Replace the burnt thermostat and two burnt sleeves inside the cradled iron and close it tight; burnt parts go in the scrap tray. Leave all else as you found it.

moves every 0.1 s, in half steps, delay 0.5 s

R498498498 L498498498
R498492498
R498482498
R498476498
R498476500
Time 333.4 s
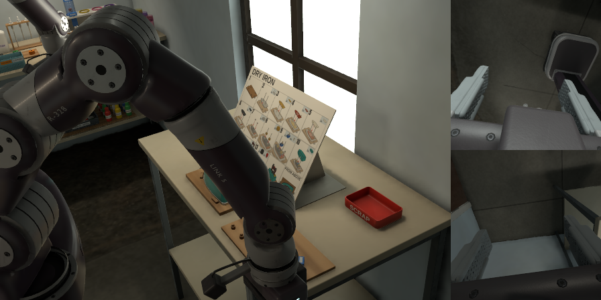C530 R503655377499600500450500587094e464540381 L383634556500600499550499413094e374531505

R498484500
R498492498
hold
R500498498
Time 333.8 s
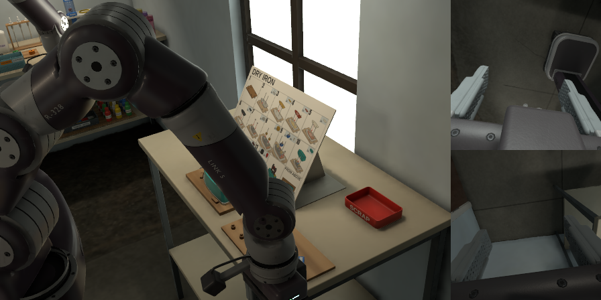C530 R503652377499600500450500587094e463538381 L383634556500600499550499413094e374531505

hold
hold
hold
R498498498
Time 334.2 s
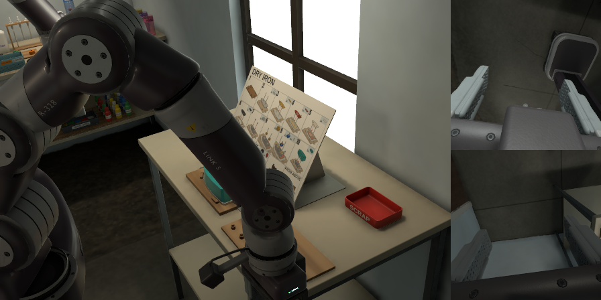C530 R503650377499600500450500587094e461537381 L383634556500600499550499413094e374531505

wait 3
B503505500
B509512499
B515520499
B520527499
B524535498
B529541497
B533546497
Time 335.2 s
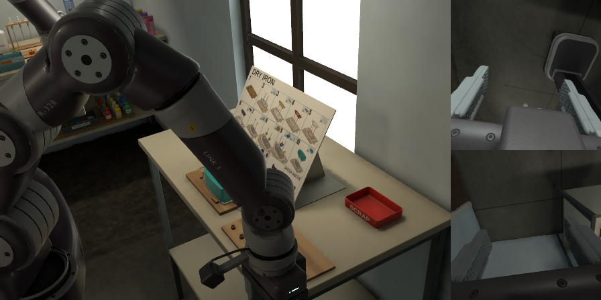C530 R503650378499600500450499587094e462537384 L383633556500600499550500413094e375530507

B536550497
B538553497
B540555497
B540556497
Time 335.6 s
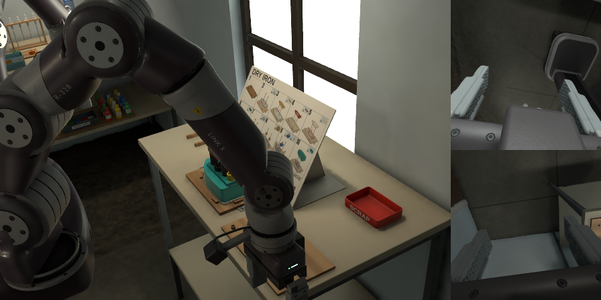C530 R505650393499600500451500587094e463537401 L386634572500600499549499413094e377531525

B540556497
R498498498 B539554497
B537552497
B534547498
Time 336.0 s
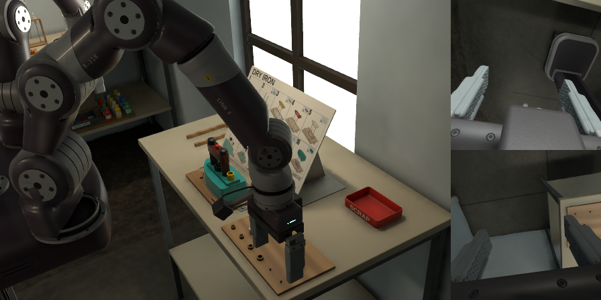C530 R507650419499600500452500587094e466537428 L390634599500600499548499412094e381531552

B531543498
B526537498
B521530498
B516523499
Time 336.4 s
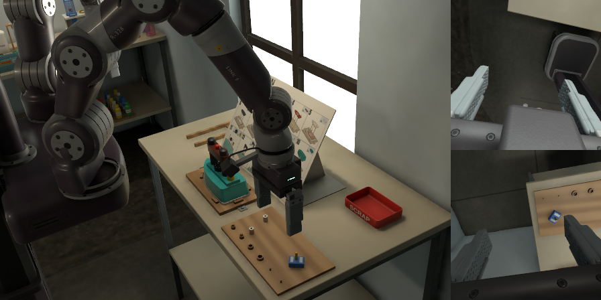C530 R511650448499600500452500588094e469537456 L395634629500600499547499412094e385531581

B511515499
B506507499
hold
hold
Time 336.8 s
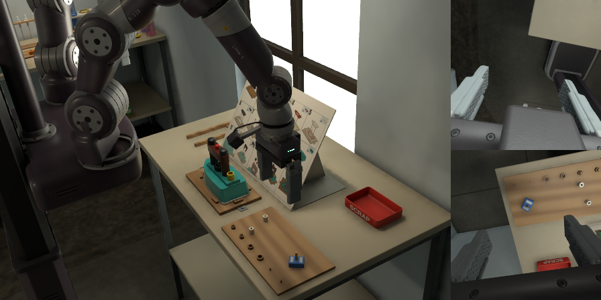C530 R513650469499600499453500588094e471537475 L399634651500600499547499412094e388530601

hold
hold
hold
R498500502 L498502502
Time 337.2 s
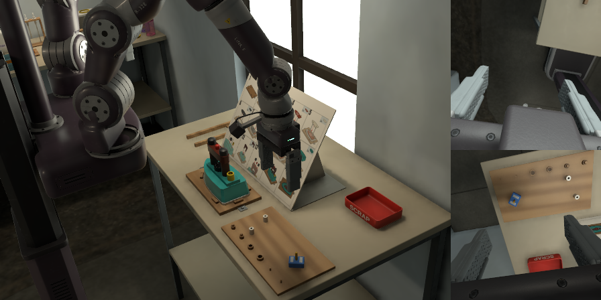C530 R514650475499600500453500588094e472537480 L400634657500600499547499412094e389530606

R498508498e500510500 L498508498e500510500
R497522496e500524500 L497520496e500524498
R497536496e500536500 L497534496e500536498
R500546498e504544499 L500546498e501542504
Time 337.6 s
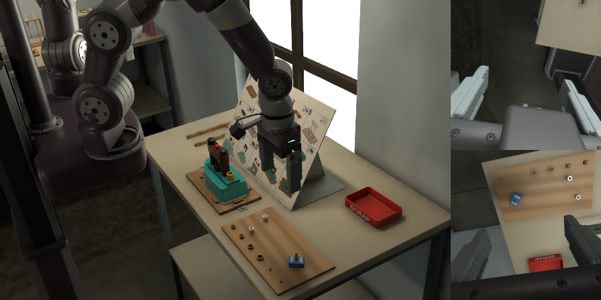C530 R514650474499600500453500588094e472537480 L400634657500600499547499412094e390531606

R498548500e506546499 L500550500e501544506
R498544500e502542500 L498544500e500542502
R498542500e500542500 L498540498e500542500
R498540498e500542500 L498540498e500542500
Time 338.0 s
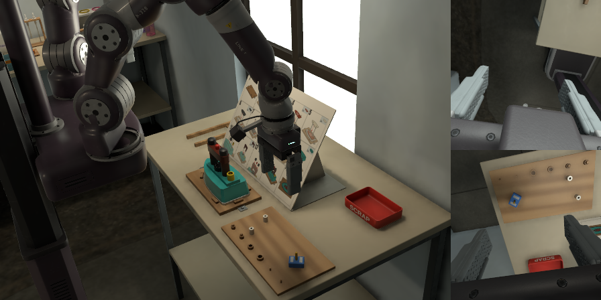C530 R514653474499600500453500588094e473542480 L400637657500600499547499412094e390535606

R498538498e498540500 L498538498e500542500
R500540498e500542500 L498540498e500542500
R500540498e500542500 L498540498e500542500
R498540498e500542500 L500540498e500542500
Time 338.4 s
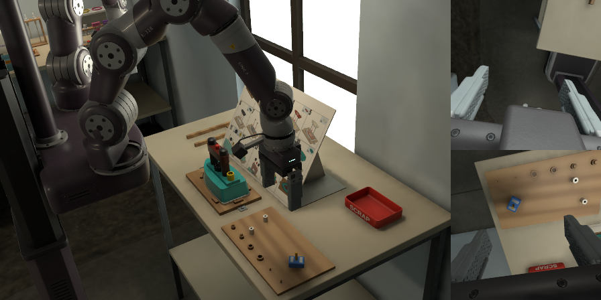C530 R514664475499600500453500588094e473551480 L400648657500600499547499412094e390545607

R498538500e498540500 L500538500e500540500
R498534500e496538501 L498534500e500538498
R498524498e492532501 L498524498e499534492
R498510498 L498510498
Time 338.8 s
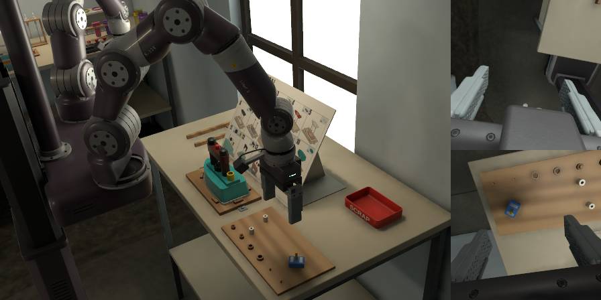C530 R514673474499600500453500588094e473560480 L400657657500600499547499412094e390554607

hold
hold
hold
hold
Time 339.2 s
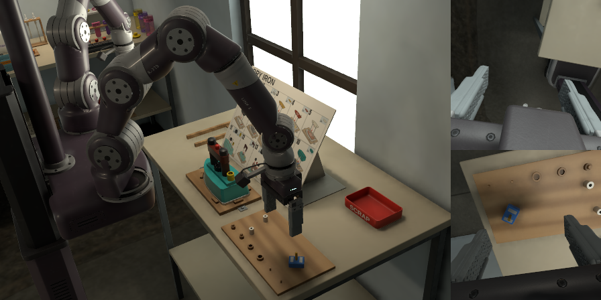C530 R514681475499600500453500588094e473569480 L400665657500600499547499412094e390562606

R493496511500510500460 L507498489500512500460
R487490526500522500460 L517496477500530500460
R476480548500538500460 L533494461500556500460
R467470569500554500479 L547492447500578500469
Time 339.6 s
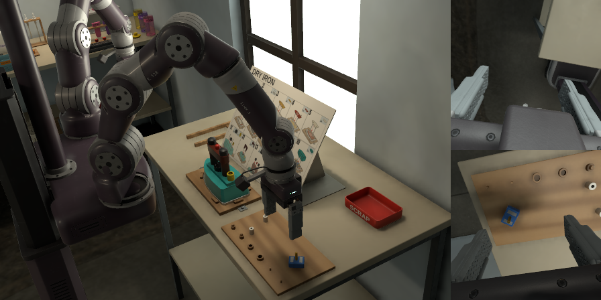C530 R514682474499600500453500588094e472569480 L400666657500600499547499412094e390562606

R461466584502566500500 L558490435500592498500
R460464588502570500500 L563490431500600498500
R458464591502572500500 L563490429500602498500
R456464593502574502500 L563488427500602500500
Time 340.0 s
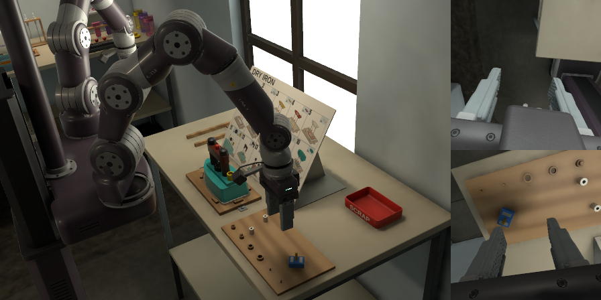C530 R512680480499600499468500595037e470567483 L404665652500600499525499403054e391561603

R457466595504574501500 L564488426500602500500
R456466593504574501500 L565490428498602498500
R456466593502574502500 L564490426498604498500
R457468595502574502500 L564488426498604498500
